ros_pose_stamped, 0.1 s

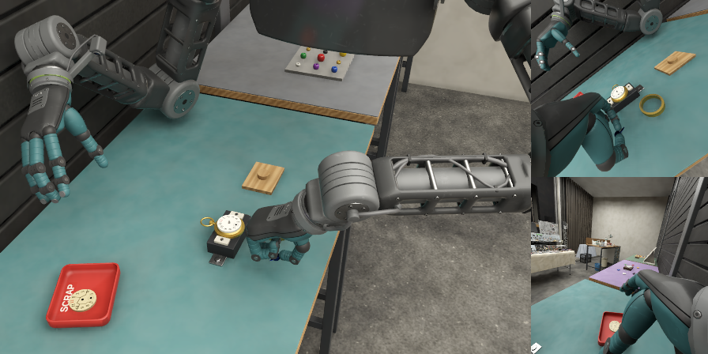R 467 -273 166, 19 50 -84, 95 10 28, 96, tips 15 -12 123, 21 106 124, 4 106 125, -13 107 122. L 407 10 23, 0 0 -100, 5 100 0, 1, tips 18 -34 106, 20 -57 108, 6 -44 67, -10 -41 58. Base. Camera 956 187 660, -73 -26 -63, -33 94 0
right_pose: {position: {x: 0.4674, y: -0.2730, z: 0.1662}, orientation: {x: -0.614, y: -0.738, z: -0.266, w: 0.090}}
right_gripper: {position: 0.0960}
right_thumb: {thumb_x: 0.0155, thumb_y: -0.0119, thumb_z: 0.1229}
right_index: {index_x: 0.0211, index_y: 0.1056, index_z: 0.1242}
right_middle: {middle_x: 0.0039, middle_y: 0.1063, middle_z: 0.1253}
right_ring: {ring_x: -0.0126, ring_y: 0.1067, ring_z: 0.1216}
left_pose: {position: {x: 0.4073, y: 0.0096, z: 0.0232}, orientation: {x: -0.025, y: -1.000, z: -0.002, w: 0.001}}
left_gripper: {position: 0.0009}
left_thumb: {thumb_x: 0.0177, thumb_y: -0.0342, thumb_z: 0.1060}
left_index: {index_x: 0.0200, index_y: -0.0565, index_z: 0.1077}
left_middle: {middle_x: 0.0062, middle_y: -0.0437, middle_z: 0.0666}
left_ring: {ring_x: -0.0099, ring_y: -0.0410, ring_z: 0.0585}
base: {forward: 0.0000, left: 0.0000, turn_left: 0.000}

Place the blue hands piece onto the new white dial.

right_pose: {position: {x: 0.4674, y: -0.2731, z: 0.1663}, orientation: {x: -0.614, y: -0.738, z: -0.266, w: 0.090}}
right_thumb: {thumb_x: 0.0155, thumb_y: -0.0120, thumb_z: 0.1229}
left_pose: {position: {x: 0.3970, y: -0.0165, z: 0.0522}, orientation: {x: -0.023, y: -1.000, z: -0.002, w: 0.001}}
left_gripper: {position: 0.0000}
left_thumb: {thumb_x: 0.0187, thumb_y: -0.0419, thumb_z: 0.1020}
left_index: {index_x: 0.0206, index_y: -0.0488, index_z: 0.1033}
left_middle: {middle_x: 0.0062, middle_y: -0.0437, middle_z: 0.0641}
left_ring: {ring_x: -0.0099, ring_y: -0.0415, ring_z: 0.0575}
base: {forward: 0.0001, left: 0.0001, turn_left: 0.000}
